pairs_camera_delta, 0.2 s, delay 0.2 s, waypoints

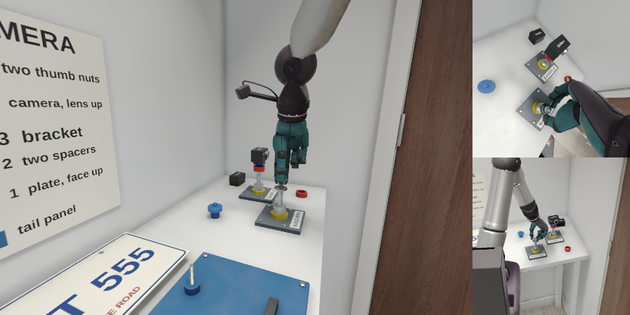R 102 47 502, -8 99 -9, 22 10 97, 20, tips 15 29 124, 24 65 125, 6 64 125, -10 41 64, -22 40 57. Base. Camera 259, 1 -98 -22

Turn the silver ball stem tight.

position x=-1 y=-2 z=+2 rotation rx=+0.8 ry=-52.1 rz=-11.6 grip=-1 thumb thumb_x=+0 thumb_y=+0 thumb_z=+0 index index_x=+0 index_y=-1 index_z=+0 middle middle_x=+0 middle_y=-1 middle_z=+0 ring ring_x=+0 ring_y=+0 ring_z=+2 little little_x=+0 little_y=+0 little_z=+2 | base forward=-1 left=+0 turn_left=+0.0
